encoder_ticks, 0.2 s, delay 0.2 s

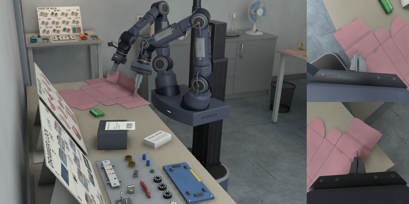R joints 49 -7 59 125 -38 44 78, 391 -239 65, 41 -14 -90, -69 -70 -20, 2. L joints -57 19 -13 115 -41 58 118, 382 54 65, 40 18 -90, 74 -64 20, 2. Torso joints 353. Base. Camera 1227 1650 659, -48 -80 -35, -86 51 1
2608,1971,2720,3471,1619,2546,2930,2,1404,2259,1901,3359,1576,2706,3388,2,353,0,0,2048

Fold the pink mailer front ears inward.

2501,1984,2622,3475,1689,2466,2377,0,1471,2255,1982,3362,1535,2614,2912,0,353,0,0,2048
